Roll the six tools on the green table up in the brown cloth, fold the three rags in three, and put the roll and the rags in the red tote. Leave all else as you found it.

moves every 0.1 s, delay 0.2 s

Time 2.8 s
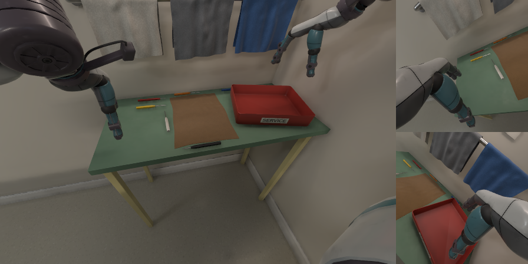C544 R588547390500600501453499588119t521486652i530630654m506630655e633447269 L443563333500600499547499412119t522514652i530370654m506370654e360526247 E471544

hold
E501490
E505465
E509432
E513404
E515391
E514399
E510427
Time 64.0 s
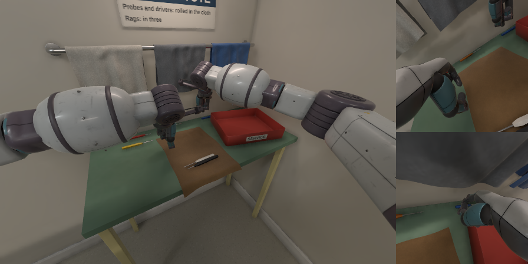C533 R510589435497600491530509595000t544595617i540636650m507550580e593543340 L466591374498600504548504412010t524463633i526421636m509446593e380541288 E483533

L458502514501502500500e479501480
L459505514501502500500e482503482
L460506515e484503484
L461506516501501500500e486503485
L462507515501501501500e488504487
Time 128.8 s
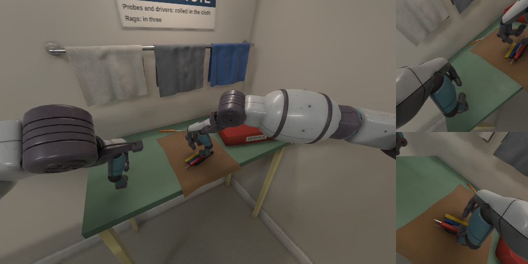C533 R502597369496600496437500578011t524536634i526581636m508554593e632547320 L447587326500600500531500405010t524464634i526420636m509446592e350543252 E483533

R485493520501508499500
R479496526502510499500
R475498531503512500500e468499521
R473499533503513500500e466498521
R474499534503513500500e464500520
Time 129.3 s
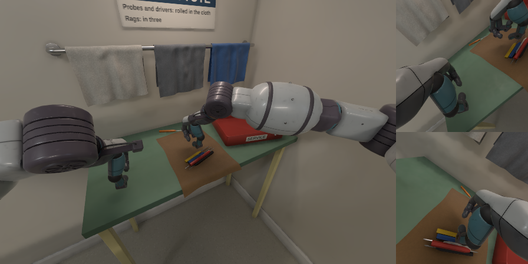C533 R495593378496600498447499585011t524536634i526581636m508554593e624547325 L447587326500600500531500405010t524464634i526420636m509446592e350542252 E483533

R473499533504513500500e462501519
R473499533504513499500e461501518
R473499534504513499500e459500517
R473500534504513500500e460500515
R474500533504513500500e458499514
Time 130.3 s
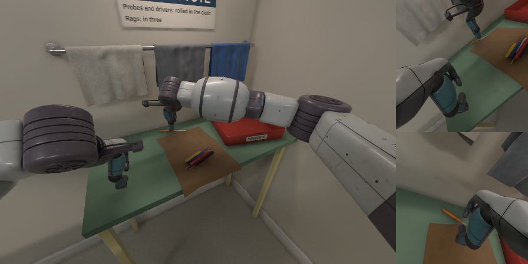C533 R468594414499600508490492599011t524536634i526581636m508554593e581547343 L447587326500600500531500405010t524464634i526420636m509446592e350542252 E483533

R493510513
R496511509
R497511505
R498511502
R499509501
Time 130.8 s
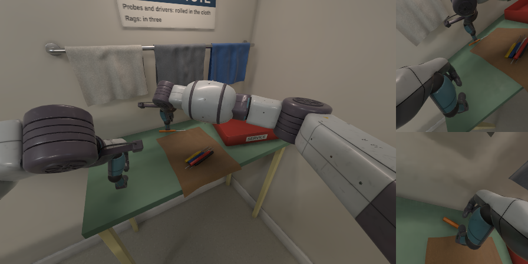C533 R464599421499600510492490599011t524536634i526581636m508554593e574550344 L447587326500600500531500405010t524464634i526420636m509446592e350542252 E483533

R500508500
R500505500
R500503500
R500501500
hold
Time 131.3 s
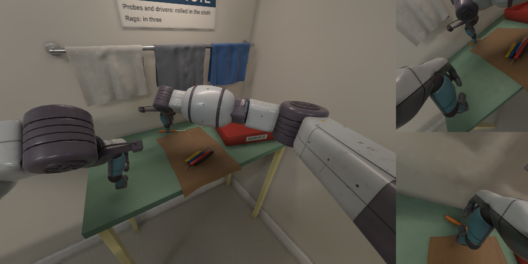C533 R464602421499599510492490599011t524536634i526581636m508554593e574552344 L447587326500600500531500405010t524464634i526420636m509446592e350542252 E483533

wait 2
R500501500
R500502500
R500504500
R500505500
R500506500e500500500
R500507500e500500500
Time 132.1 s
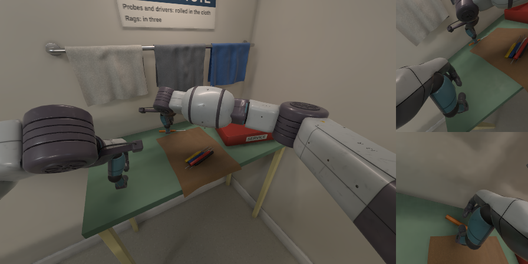C533 R464603421499599510492490599011t524536634i526581636m508554593e574553344 L447587326500600500531500405010t524464634i526420636m509446592e350543252 E483533

R500507500
R500507500
R500505500
R500504500
R500502500
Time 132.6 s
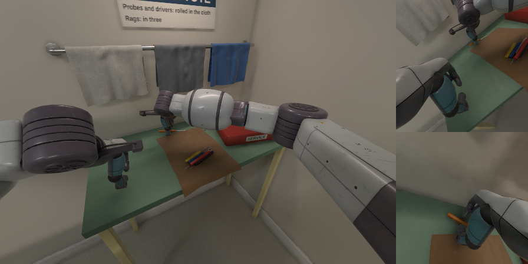C533 R464606421499599510492490599011t524536634i526581636m508554593e574553344 L447587326500600500531500405010t524464634i526420636m509446592e350543252 E483533

R500502500
hold
hold
hold
Rt500503500i500496500
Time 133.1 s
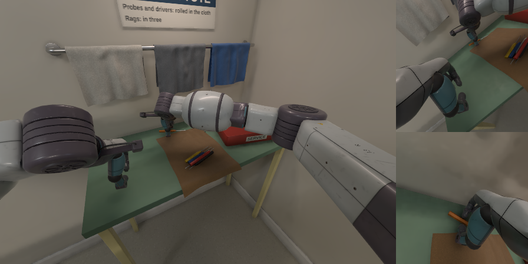C533 R464608421499599510492490599011t524536634i526581636m508554593e574554344 L447587326500600500531500405010t524464634i526420636m509446592e350542252 E483533

Rt500505500i500494500
hold
Ri501494500
Rt500502500i501494500
Rt500503500i501494500
Rt500503500i501494500
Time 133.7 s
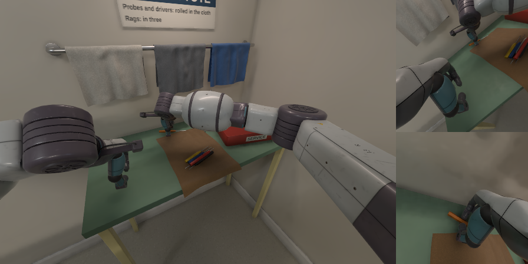C533 R464608421499599510492490599002t524541634i527573636m508554593e574554344 L447587326500600500531500405010t524464634i526420636m509446592e350543252 E483533

Rt500500499i500498499
Rt500503497i500497497m500500497
Rm500499496
Rt501505498i501496498m500500496
Rm500500496
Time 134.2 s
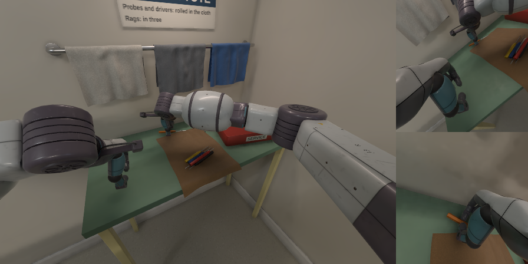C533 R464608421499599510492490599000t524542633i527569635m509554590e574554344 L447587326500600500531500405010t524464634i526420636m509446592e350542252 E483533

Rm500500496
Rt500504499m500500496
hold
R500499500m500500497
hold
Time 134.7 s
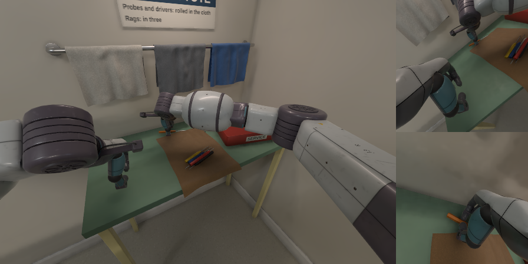C533 R464608421499599510492490599000t524543633i528569636m509554584e574554344 L447587326500600500531500405010t524464634i526420636m509446592e350543252 E483533

R500497500m500501497
R500496500
R500494500
R500493500
R501491499
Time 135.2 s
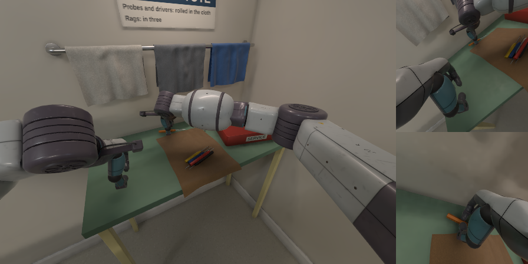C533 R464606421499599510492490599000t524543633i528569636m509555581e574554344 L447587326500600500531500405010t524464634i526420636m509446592e350543252 E483533

R502490497
R502488496
R502486495e503489501
R503486494e503490501
R503488495e504493500
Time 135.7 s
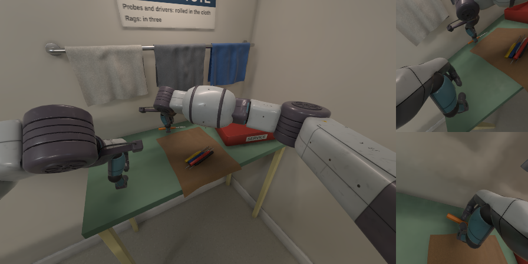C533 R465600419499599510492490599000t524543633i528569636m509555580e575550344 L447587326500600500531500405010t524464634i526420636m509446592e350542252 E483533

R502492496
R501495498
hold
hold
R503499497499499500500
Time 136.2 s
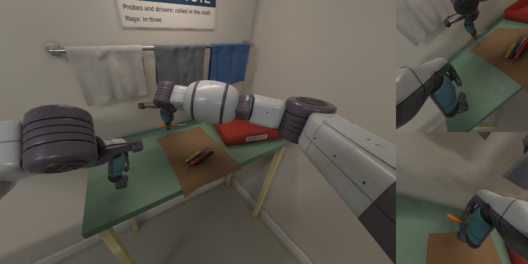C533 R466596418499599510492490599000t524543633i528569636m509555580e577548344 L447587326500600500531500405010t524464634i526420636m509446592e350543252 E483533

R506499492499497500500
R511498486499494499500
R515498480499492499500
R520497476498490500500e533497493
R522497472498488500500e537497491
R523497470497487499500e538497489
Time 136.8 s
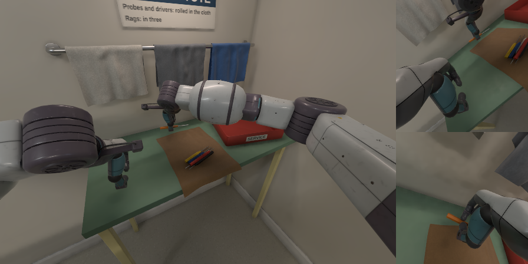C533 R471596411499600509483491598000t524543633i528569636m509555580e587548342 L447587326500600500531500405010t524464634i526420636m509446592e350543252 E483533

R523497469497487499500e536498488
R523497470497487499500e536497487
R523497470497487499500e535497486
R523497470497487499500t501503499e534497485
R523496470497487499500e534497484
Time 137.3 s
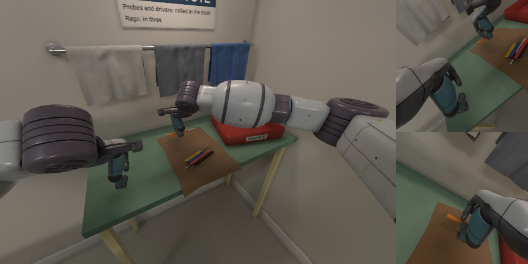C533 R482594395499600506461495592000t524543633i528569636m509555580e606547335 L447587326500600500531500405010t524464634i526420636m509446592e350542252 E483533

R523498470496487499500e532497484
R522498471496488500500e531497483
R521499474497490500500
R519501477498492499500
R516504480498495499500
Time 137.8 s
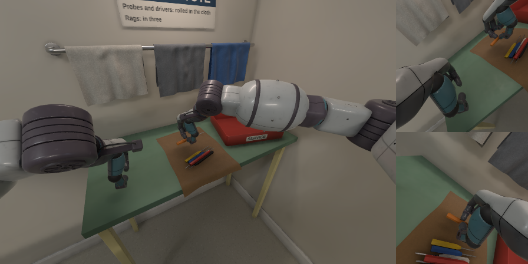C533 R494593379500600501442499581000t524543633i528569636m509555580e622545327 L447587326500600500531500405010t524464634i526420636m509446592e350542251 E483533

R513506484498497500500
R511506488
R509505492
R505503495
R502502497
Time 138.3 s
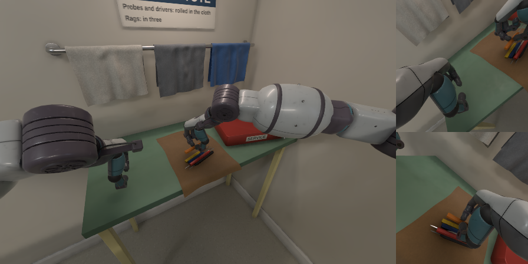C533 R501595370500600500436500577000t524543633i528569636m509555580e630547321 L447587326500600500531500405010t524464634i526420636m509446592e350542252 E483533

R501501498
hold
hold
hold
R499501501
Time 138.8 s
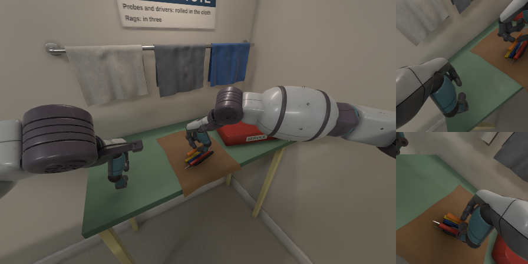C533 R502596369500600499436501577000t524543633i528569636m509555580e631547321 L447587326500600500531500405010t524464634i526420636m509446592e350542252 E483533

R499502502500499500500
R499504502500498500500
R498505503500498501500
R498507503499498501500
R498507504499498501500
R498507503
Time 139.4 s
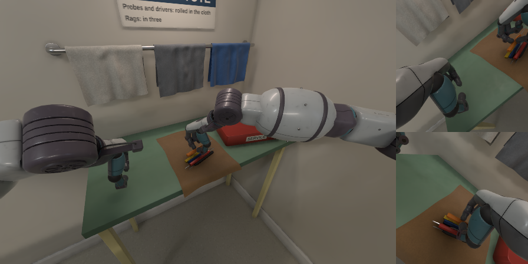C533 R501598370499600499434501575000t524543633i528569636m509555580e630548321 L447587326500600500531500405010t524464634i526420636m509446592e350542252 E483533

R498507502500499500500e499499501
R499506501500499500500
R500505501
R500505500
R500504500
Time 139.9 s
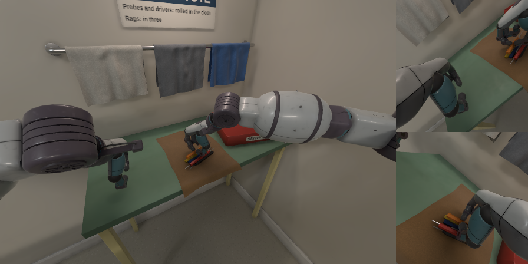C533 R501601372499600498433501574000t524543633i528569636m509555580e630548321 L447587326500600500531500405010t524464634i526420636m509446592e350542252 E483533

R500502500
R500501500
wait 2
Rt500502500i500498499
Rt499500500i500499500
Rt500499500i500501500
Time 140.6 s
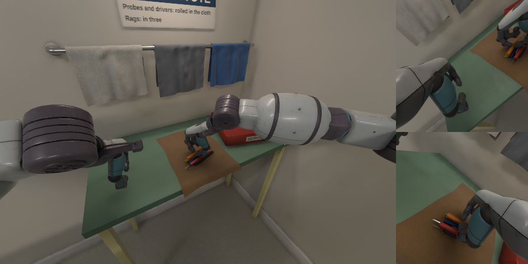C533 R501603372499600498433501574000t524543633i528569636m509555580e630549321 L447587326500600500531500405010t524464634i526420636m509446592e350542252 E483533

hold
Rt501499500i500502500
Rt500498500i500502500
Rt500495500i499506500m500500502
Rt500493500i499509499m500499507
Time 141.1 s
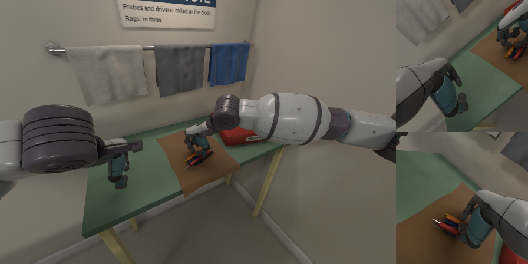C533 R501603372499600498433501574001t525541633i527571636m509555580e630549321 L447587326500600500531500405010t524464634i526420636m509446592e350542252 E483533

Rt500495500m500500507
Rt500499500m500500507
Rm500500506
hold
hold
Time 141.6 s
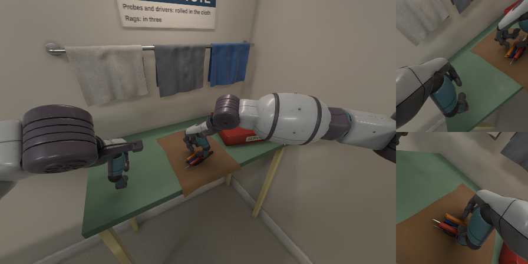C533 R501603372499600498433501574012t524535633i526580635m509555588e630549321 L447587326500600500531500405010t524464634i526420636m509446592e350542252 E483533

Rm500500501
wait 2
R500499500
R500497500
R500495500
R500492500
R501490499
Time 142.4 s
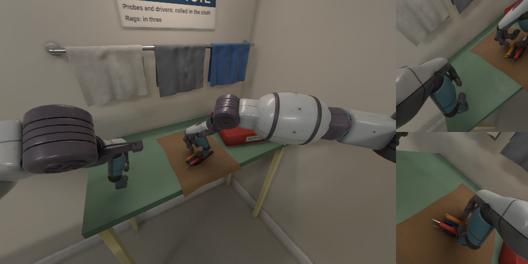C533 R501602372499600498433501574011t524536633i526580635m509554593e630549321 L447587326500600500531500405010t524464634i526420636m509446592e350542252 E483533

R502487499
R503486498
R505485498501501499500
R505486498
R505488498
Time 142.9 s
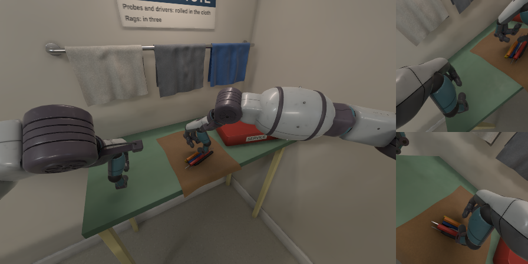C533 R502596371499600498433500574011t524536633i526580635m509554593e631547320 L447587326500600500531500405010t524464634i526420636m509446592e350542252 E483533

R504492499500500499500
R503495499
hold
hold
hold
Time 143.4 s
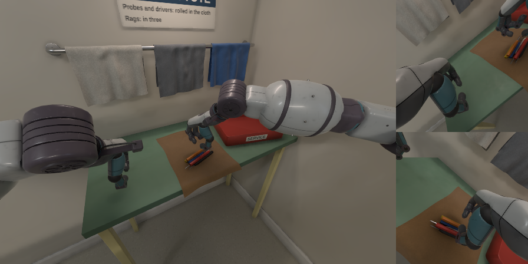C533 R504591370500600499433501574011t524536633i526580635m509554593e632545320 L447587326500600500531500405010t524464634i526420636m509446592e350542252 E483533

Rt500499502i499502503m500500501
Rt500493509i498512513m499501514
Rt500476519i500530519m498515539
Rt500464517i502540513m497551555
Rt498464508i505532504m498565543
Rt498476500i504515500m500550518
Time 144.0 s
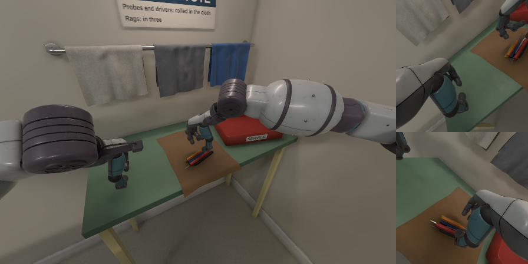C533 R504591370500600499433501574060t524512652i525612655m506572636e632545320 L447587326500600500531500405010t524464634i526420636m509446592e350542252 E483533

Rt498489499i503506499m500526501
Rt499494499m500514500
hold
Rm500504500
Rt500506501i500497501m500495500
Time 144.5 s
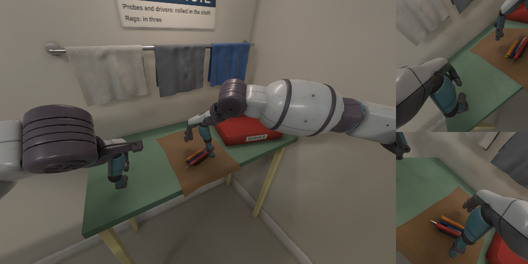C533 R504591370500600499433501574119t522487652i530629654m506628655e632545320 L447587326500600500531500405010t524464634i526420636m509446592e350542252 E483533

Rt500510501i500493501m500491499
R500501500t500512501i500490501m500489500
R500502500t499511500i500490500m500490500
R500503499500499500500t499510500i500491499m500490500
R499504498t500510500i500491500m500490500
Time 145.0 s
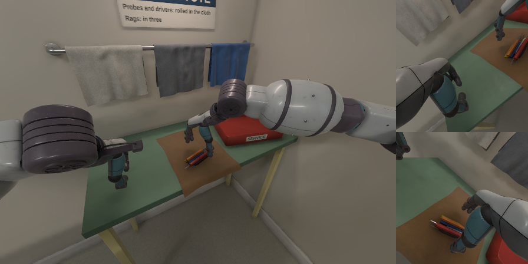C533 R504591370500600499433501574098t522500653i530618655m506618654e632545320 L447587326500600500531500405010t524464634i526420636m509446592e350542252 E483533

R499504498500499500500t500511500i500491500m500489500
R499504499500499500500t500505500i500490500m500495500e500498500
R500504499500499500500t500504500i500496500m500495500
R500504498500499500500t500503500i500496500m500496500
R500504498500498500500t500502500i500499500m500499500
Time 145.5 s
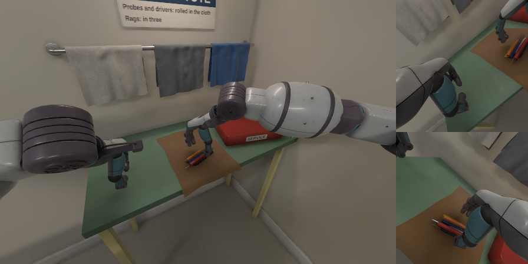C533 R504593370500600499432501573072t521512653i530604655m506605654e632545320 L447587326500600500531500405010t524464634i526420636m509446592e350543252 E483533

R500504499t500499500m500499500
R500504499t500499500
R500505499500499500500t500504500i500497500m500498500
R499505499t500501500i500499500m500500501
R500505499t500504500i500497500m500499500
